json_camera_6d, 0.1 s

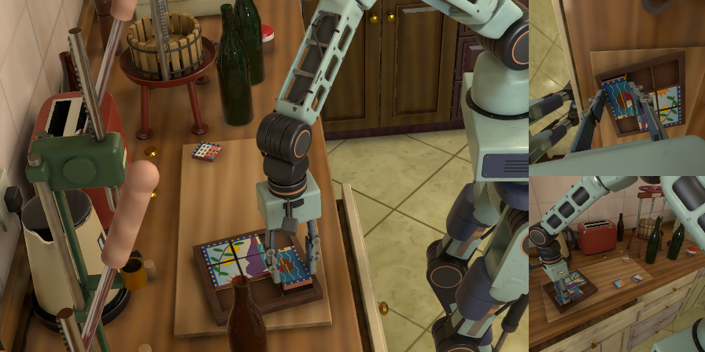R 51 159 1448, 7 78 62, -96 22 -17, 51. Base. Camera 1100, -7 -78 -62
{"arm": {"position": [0.051, 0.159, 1.448], "rotation": [0.272, 0.584, -0.765, -0.960, 0.223, -0.171], "gripper": 0.051}, "base": [0.000, 0.000, 0.000]}

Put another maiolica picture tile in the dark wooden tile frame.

{"arm": {"position": [0.051, 0.164, 1.452], "rotation": [0.271, 0.584, -0.765, -0.960, 0.222, -0.170], "gripper": 0.044}, "base": [0.000, 0.000, 0.000]}
